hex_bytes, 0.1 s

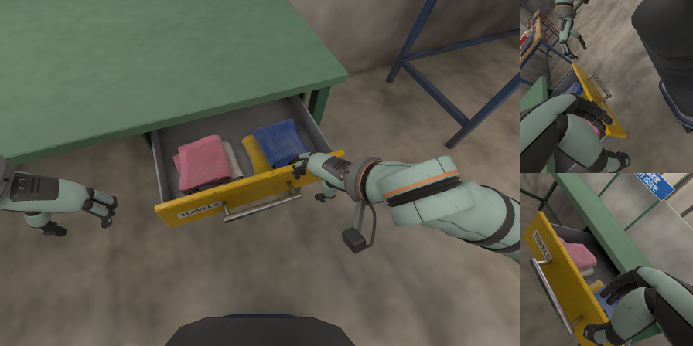R 90 404 219, -11 98 15, -61 -18 77, 40, tips 13 13 105, 18 66 105, 3 66 105. L -256 351 124, -19 98 -8, -90 -21 -37, 42, tips 13 -12 105, 18 -67 105, 3 -67 105. Base. Head 0 45. Camera 1254, 0 86 52, 100 0 0

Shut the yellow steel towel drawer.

83A8048467BB7EE8698118008008008008008008008008008008008008008008007A5800800800800800800800800800800800800800800
